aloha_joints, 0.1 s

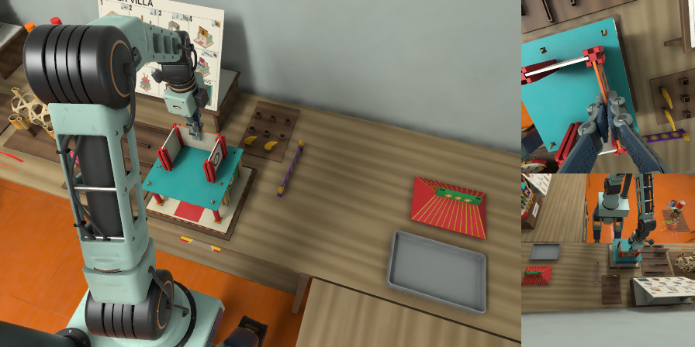R joints -14 26 2 104 -1 50 -74, 494 125 998, 0 0 -100, 100 0 0, 2. Torso joints 396. Base. Camera -15 -245 1745, 50 19 -85, 31 -95 -3
[-0.241, 0.460, 0.030, 1.813, -0.024, 0.869, -1.289, 0.01, 0.396, 0.000, 0.000, 0.000]

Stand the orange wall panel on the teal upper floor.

[-0.240, 0.465, 0.031, 1.822, -0.025, 0.853, -1.288, 0.00, 0.396, 0.000, 0.000, 0.000]
